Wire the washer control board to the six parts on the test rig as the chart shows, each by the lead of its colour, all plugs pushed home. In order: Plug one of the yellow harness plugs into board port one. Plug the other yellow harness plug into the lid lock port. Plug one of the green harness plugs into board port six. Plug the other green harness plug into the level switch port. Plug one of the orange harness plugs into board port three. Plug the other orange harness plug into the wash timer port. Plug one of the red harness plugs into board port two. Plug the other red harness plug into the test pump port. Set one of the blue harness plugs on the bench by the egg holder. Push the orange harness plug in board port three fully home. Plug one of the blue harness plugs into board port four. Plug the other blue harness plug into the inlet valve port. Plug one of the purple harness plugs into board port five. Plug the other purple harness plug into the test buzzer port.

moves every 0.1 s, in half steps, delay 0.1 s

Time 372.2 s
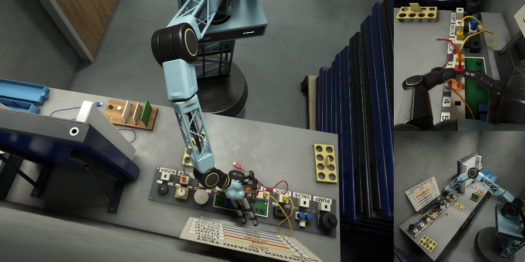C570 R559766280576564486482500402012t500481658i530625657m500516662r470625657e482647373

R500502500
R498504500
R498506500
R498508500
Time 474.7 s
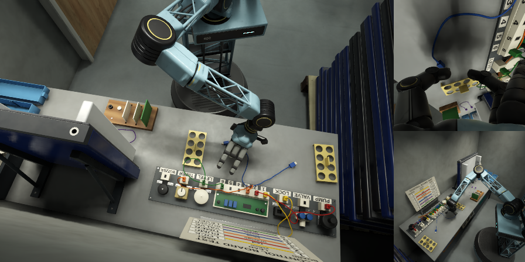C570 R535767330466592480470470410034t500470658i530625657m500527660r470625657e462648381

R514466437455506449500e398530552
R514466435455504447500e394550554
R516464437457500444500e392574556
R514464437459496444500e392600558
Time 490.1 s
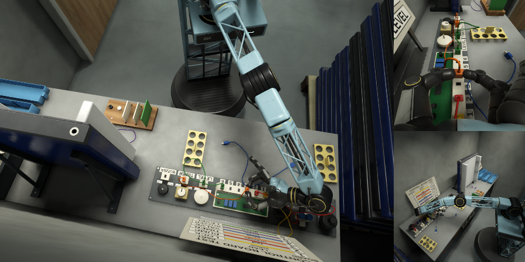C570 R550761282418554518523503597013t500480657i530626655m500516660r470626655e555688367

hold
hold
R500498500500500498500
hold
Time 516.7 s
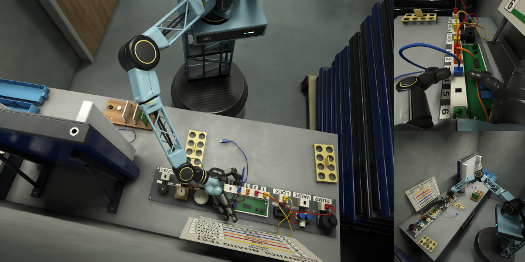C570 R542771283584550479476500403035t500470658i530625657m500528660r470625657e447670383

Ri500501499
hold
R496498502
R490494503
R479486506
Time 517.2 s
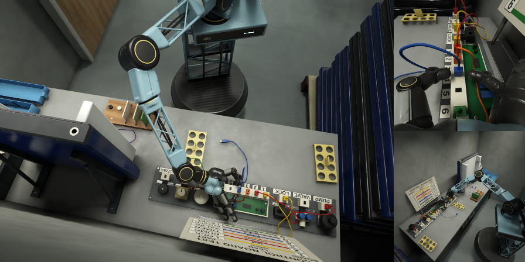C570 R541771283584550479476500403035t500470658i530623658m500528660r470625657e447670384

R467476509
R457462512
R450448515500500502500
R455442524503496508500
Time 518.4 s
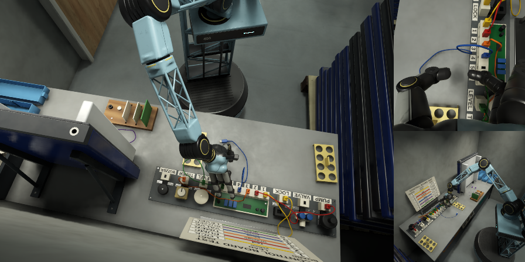C570 R532757308548588497486504401034t500470658i530624658m500528660r470625657e462627393

R504518581505490569500e638420504
R498520580501490570500e636434505
R494522578497490570500e632450503
R495526576494490566500e623468498
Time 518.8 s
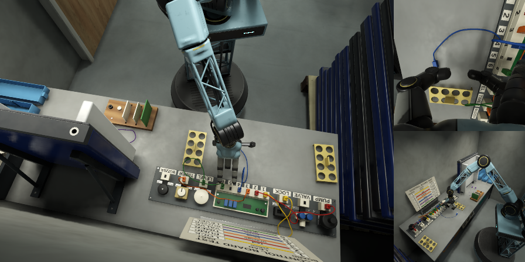C570 R531761324504600500490501400034t500470658i530624658m500528660r470625657e486611394

R495528574490488563500e609488491
R495534568488488557500e600506482
R498542556487488549500e601518476
R500546544490488539500e597526473
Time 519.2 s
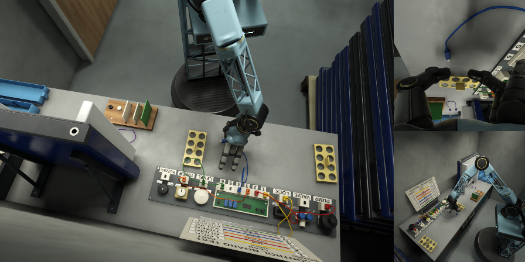C570 R529767337466594493498492400034t500470658i530624658m500528660r470625657e506608393

R501546530493490527500e579532474
R500540518496494518500e553530477
R501532510
R502520504
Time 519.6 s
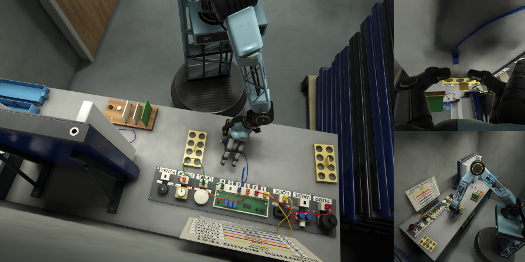C570 R528775342452586487505488401034t500470658i530624658m500528660r470625657e521613388

hold
hold
hold
R500502502
R500506504500498500500
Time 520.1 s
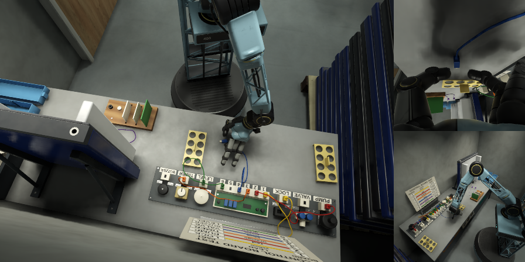C570 R528776343451586487506488401034t500470658i530624658m500528660r470625657e523615387

R502510504
R502512504500498500500
R502512504500498500500
R500512504
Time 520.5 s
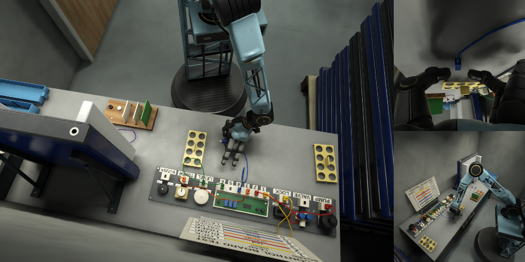C570 R529779343451586486507488401034t500470658i530624658m500528660r470625657e524616386

R502512502
R502512500
R502512500
R500512500
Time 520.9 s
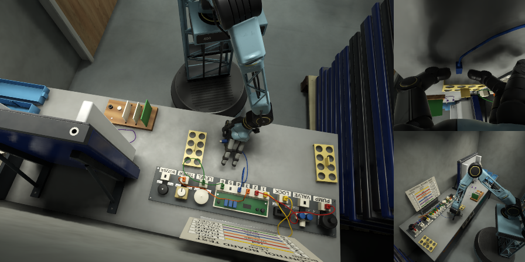C570 R529781344451586486507488401034t500470658i530624658m500528660r470625657e524617385

R500514500
R500512500
R500512500
R498512500
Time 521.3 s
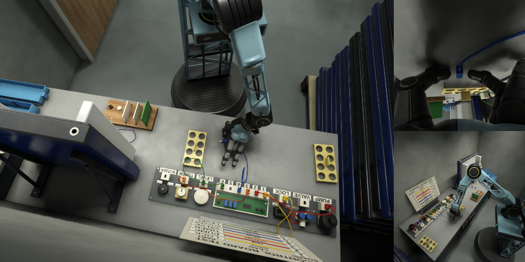C570 R529783344451586486507488401034t500470658i530624658m500528660r470625657e525619384

R500500500
R500498498t500500501
hold
hold
hold
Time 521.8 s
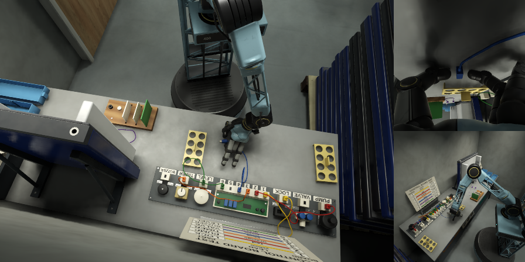C570 R529784344451586486507488401034t500471658i530624658m500528660r470625657e525620383

hold
Rt500501500i500501499m500499500
Rt500504500m500496500
Rt500505500m500495500
hold
R500498500t500503500m500495500
Rt500503500m500495500
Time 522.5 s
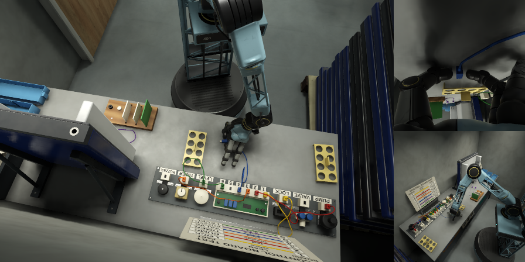C570 R529784344451586486507488401026t500475658i530623659m500523660r470625657e526619383

hold
Rt500503500m500495500
Rt500503500m500496500
Rt500504500m500495501
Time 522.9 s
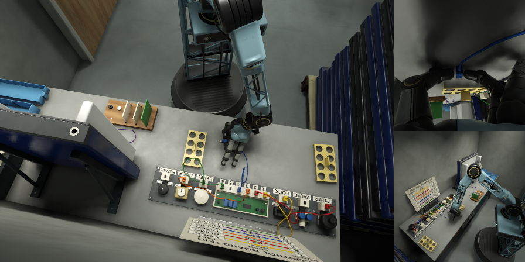C570 R529783343451586486507488401018t500477658i530623659m500518660r470625657e526619384

Rt500504499m500495500
Rt500504500m500495500
Rt500504497i500501499m500492495r500498502
Rt500511493i500498502m500482488r500494505
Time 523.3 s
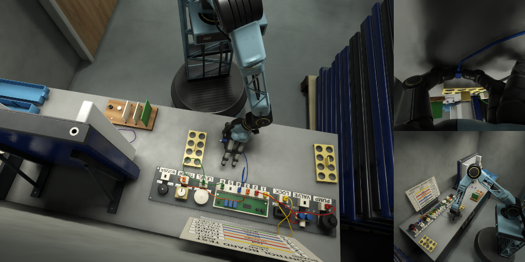C570 R529783343451586486507488401011t500480658i530623659m500514661r470625657e526619384

Rt500517488i500494505m500473480r500493506
Ri500491507r500492506
Rt500518490i500491507m500473483r500492506
R500498500i500494504r500492506
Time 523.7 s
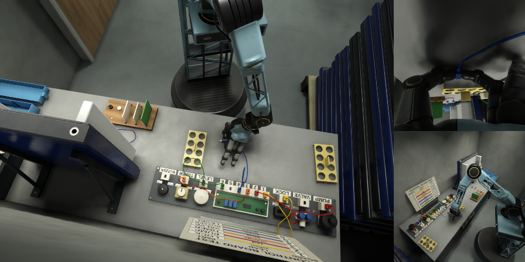C570 R529783343451586486507488401008t500482657i530616665m500513658r470618662e525619383

Ri500496503r500492505
Rm500473482r500492505
R498500500i500495503r500492505
Rt500517489i500497502r500492505
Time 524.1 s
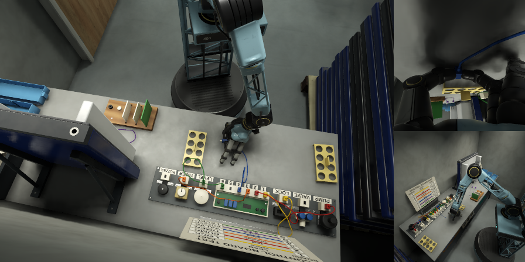C570 R529783343451586485507487401007t500482657i530612668m500513659r470608669e526619384

Ri500497502r500492504
R500500502i500495503r500493504
Ri500496503r500494503
hold
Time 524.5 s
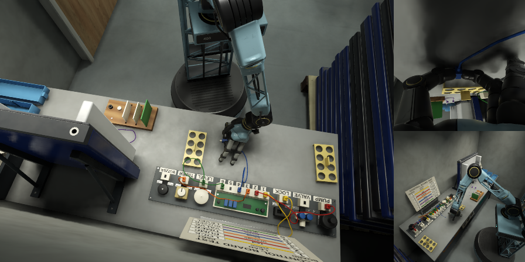C570 R529783343451586485507487401007t500482657i530610669m500513659r470598675e525619384

hold
Ri500511491r500514492
Ri500515488r500518490
Ri500516487r500517489
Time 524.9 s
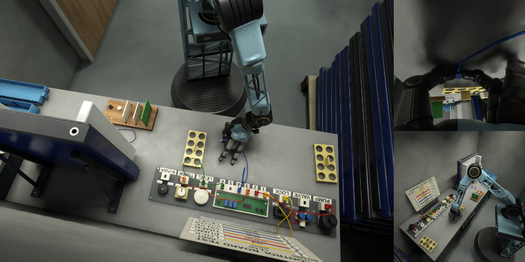C570 R529783344451586485507487401007t500482657i530614666m500513659r470602673e526619384

Rr500516488
Rr500515488
Ri500501499r500510492
Rr500506495
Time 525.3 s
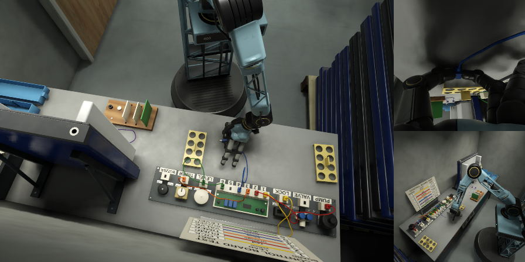C570 R529783344451586486507488401007t500482657i530625657m500513659r470623658e525619384

hold
hold
R500492500
R500482498
R505466492503500494500
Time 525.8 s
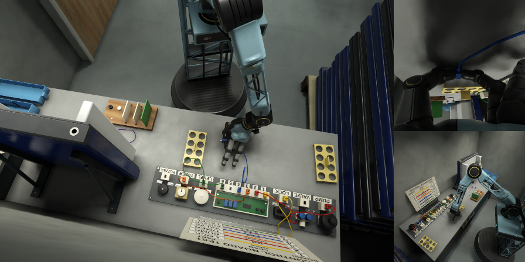C570 R529782343451586486507488401007t500482657i530624657m500513659r470627655e525619384

R513452487503500488500
R525432474504500476500
R534420465505500466500
R541418456506500456500e423446549
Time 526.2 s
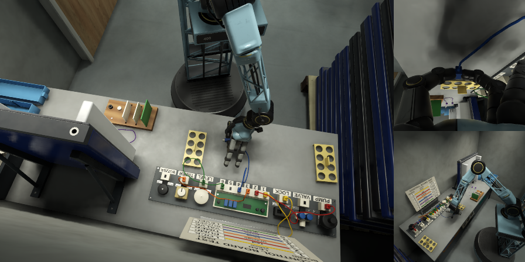C570 R533772340461591488506489401007t500482657i530624657m500513659r470627655e520611389

R545424452505500452500e435452548
R551426449505500450500e442464540
R553428447505502448500e437478530
R551432447505504446500e428494517
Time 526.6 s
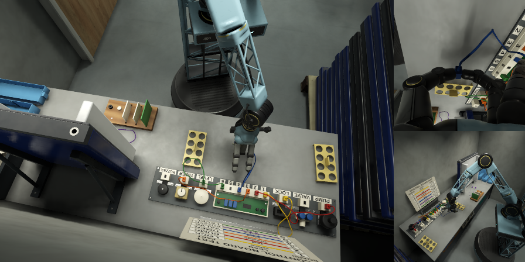C570 R542757331490599491504491400007t500482657i530624657m500513659r470627655e507602398

R557438447503510444500e411512505
R563444450502518444500e398528496
R566460458501528448500
R570474467499538452500
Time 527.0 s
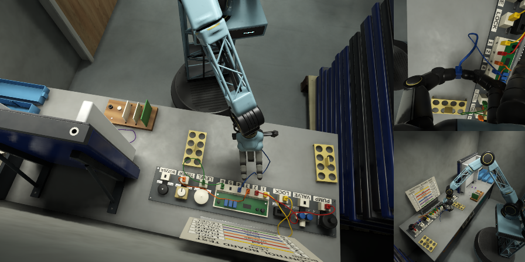C570 R555745322525597492493494400007t500482657i530624657m500513659r470627655e492602400

R573488475494546455500
R572498481492550457500
R574502485488552461500
R576504485486552462500
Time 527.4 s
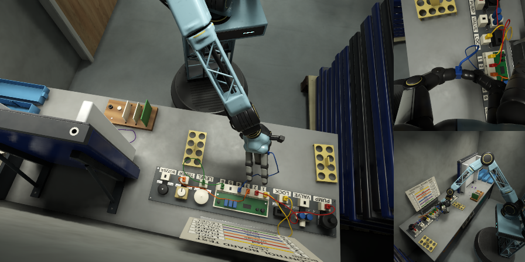C570 R570743316546586477461496408007t500482657i530624657m500512659r470627655e484607399

R576504483481552466500
R574508479481554468500
R572512467480556474500e566522462
R571518455480558480500e587532452
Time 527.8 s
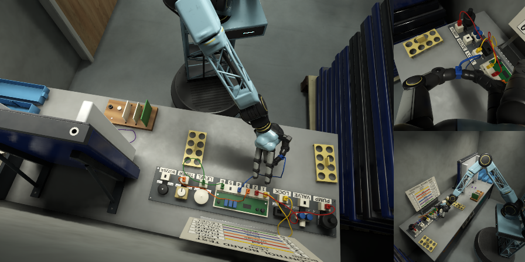C570 R585743311551570450431499428007t500482657i530624657m500512659r470627655e488609395

R564524440481558486500e592550441
R561528430483558490500e585574432
R556532421486558495500e583588430
R552536417490558497500e602588440
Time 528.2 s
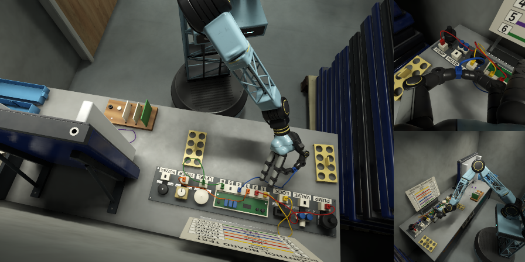C570 R597747298533559426409500459007t500482657i530624657m500513659r470627655e504618385

R555536413490558499500e626588448
R555538409488560499500
R553544415488556501500
R545548428490548501500
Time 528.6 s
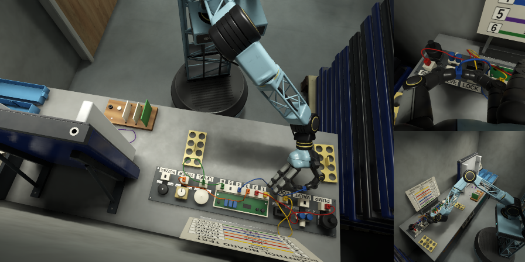C570 R606753279502553415400501497007t500482657i530624657m500513659r470627655e525635374

R535546447492536501500
R522542464494526501500
R512536479496514502500
R507526493
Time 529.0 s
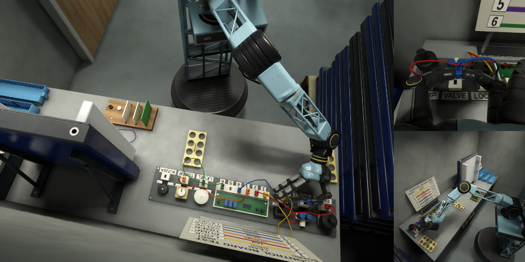C570 R612762269483550415402500520007t500482657i530624657m500513659r470627655e544653370

R502516498
hold
hold
hold
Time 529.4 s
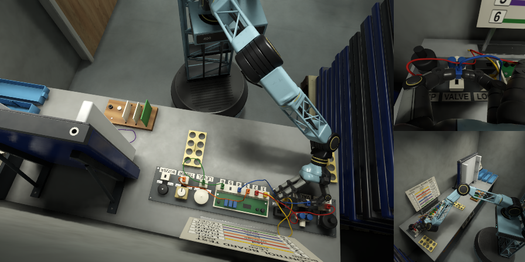C570 R613765268482549415402500521007t500482657i530624657m500513659r470627655e547657369

hold
R500502502
R502506504498502502500
R503510506498502504500
R505512509496502504500
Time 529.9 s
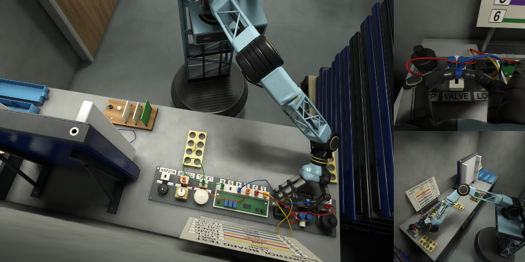C570 R613765269481548415402500521007t500482657i530624657m500513659r470627655e548658369

R503510506496504504500
R503510506
R504510504
R500510502
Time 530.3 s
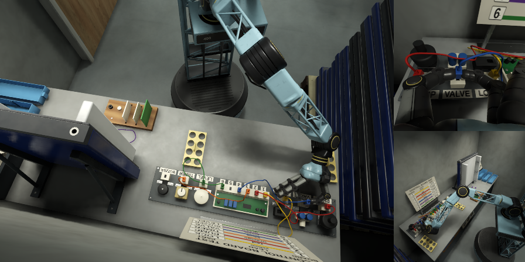C570 R614768270479546414403498523007t500482657i530624657m500513659r470627655e551660369

R498512500
R500512500
R498508500
R500498500
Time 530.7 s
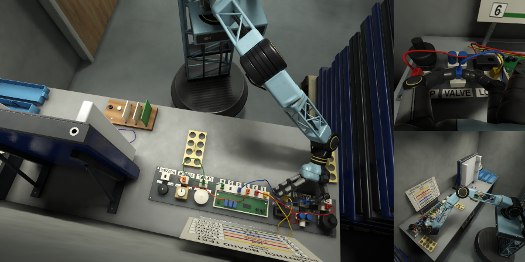C570 R614769270479546414403498523007t500482657i530624657m500513659r470627655e551662369

hold
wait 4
R498502500
R498508500
R500512500
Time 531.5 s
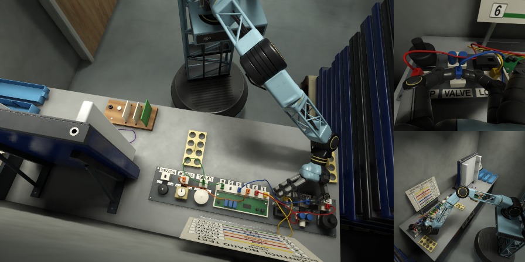C570 R614769270479546414403498523007t500482657i530624657m500513659r470627655e551662369

R500514500
R500512500
hold
hold
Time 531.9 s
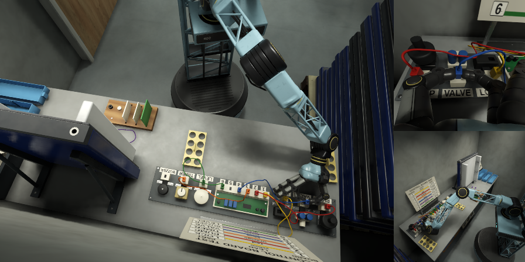C570 R614770270479546414403498523007t500482657i530624657m500513659r470627655e552663369

R498512500
R498516500
R498520500
R498524498
R498526498
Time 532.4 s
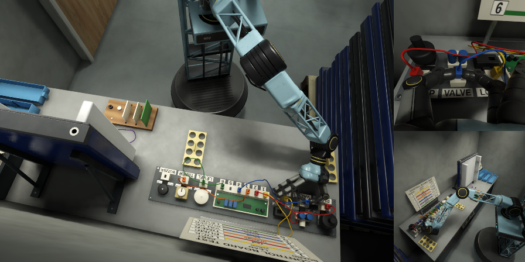C570 R614771270479546414403498523007t500482657i530624657m500513659r470627655e552663369

R498524498
R498528498
R498532498
hold
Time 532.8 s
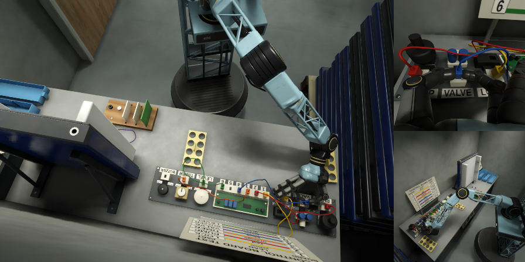C570 R614772270479546414403498523007t500482657i530624657m500513658r470627655e552664369

hold
R498512500
R498498500
R500496500
R500496500
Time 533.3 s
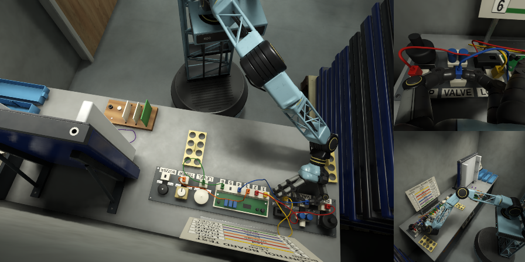C570 R614772270479547414403498523007t500482657i530624657m500513659r470627655e552663369

hold
hold
Rt500509495i500501500m500485492
Rt500500499i500501500m500499500
Rt500499500m500500501
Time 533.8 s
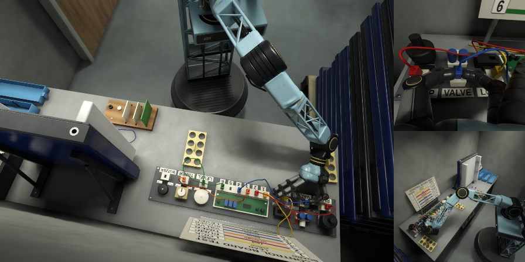C570 R614771270479546414403498523007t500482657i530624657m500513659r470627655e552663369

Rm500501500
Rt500499500i500499501
Rm500500499
Rt500495499m500504499
Rt500490501i500501499m500510500r500499501
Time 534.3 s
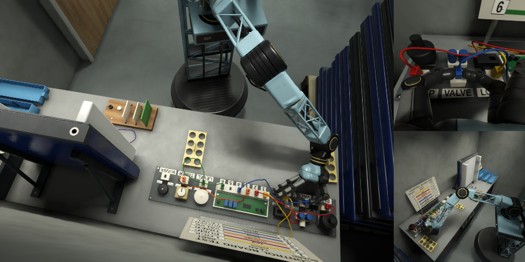C570 R614771270479546414403498523012t500480657i530624658m500515660r470627655e552663369

Rt500489501m500514501
Rt500494501m500509501
Rt500498500r500499501
Ri500502498
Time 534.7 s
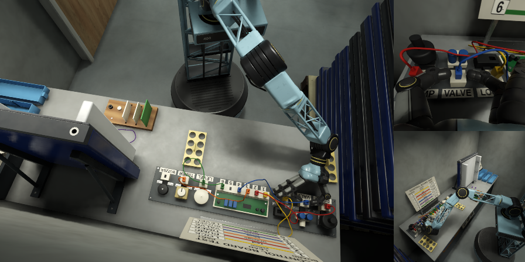C570 R614771270479546414403498523031t500471658i530623658m500526660r470626656e552663369

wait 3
Ri500503497
hold
hold
R501496506
R503490514500502500500
R507482529
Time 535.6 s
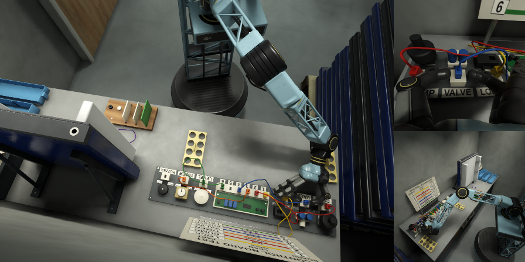C570 R614771270479546414403498523034t500470658i530622659m500528660r470625657e552663369

R510474541
R513460554
R510446561500502500500
R499440570504502498500
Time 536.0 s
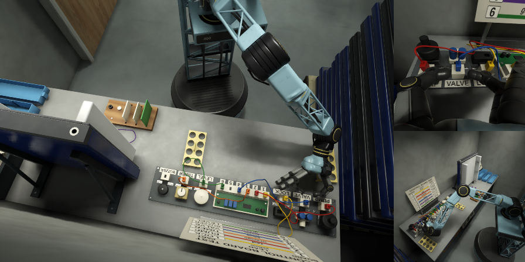C570 R616765279478546414403498524034t500470658i530622659m500528660r470625657e552657371

R483440575510502499500
R460444580516502498500
R443454585520502496500e432416519
R425468593525504494500e415416522
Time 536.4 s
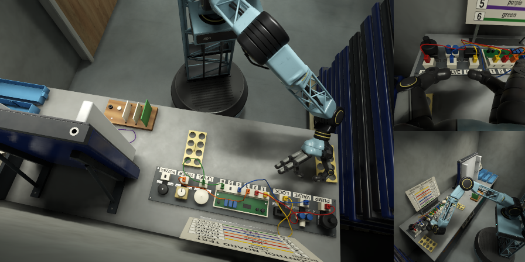C570 R611754295478552418403498524034t500470658i530622659m500528660r470625657e547642375

R412478598531504493500e405420525
R406484601533502493500
R404486601533502493500
R403488603533502493500
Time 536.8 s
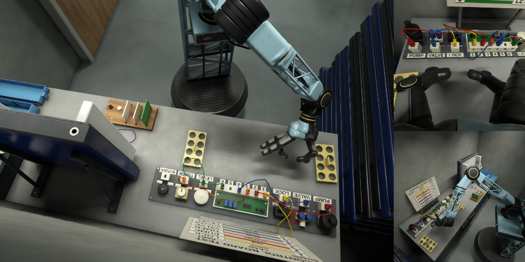C570 R597750312480566427403499525034t500470658i530622659m500528660r470625657e529625380

R405488603535502493500e403434547
R403488603535502493500e402436553
R402488601535502495500e404440559
R404488601533502495500e407442565
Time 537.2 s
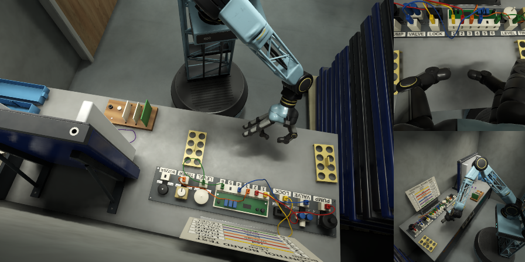C570 R576748336484582445403498526034t500470658i530622659m500528660r470625657e510611389

R404490601533502493500
R407490591533500493500
R410492580531498495500
R409494567528494497500e438454574
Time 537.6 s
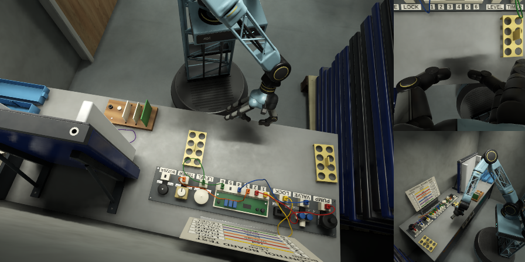C570 R557746356487592463403497525034t500470658i530622659m500528660r470625657e493600403

R404496557526488497500e467442587
R401496547524484496500e489438591
R402496535522482498500e492452580
R403498523520482498500e484468563
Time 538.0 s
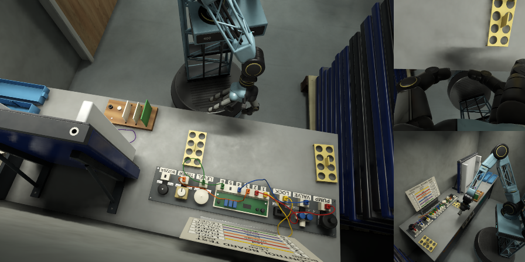C570 R538745367492597477401495516034t500470658i530622659m500528660r470625657e485589420

R406498517518480498500e475480550
R408498515518478500500e456494536
R408498513518478502500e435508528
R406500513518478502500
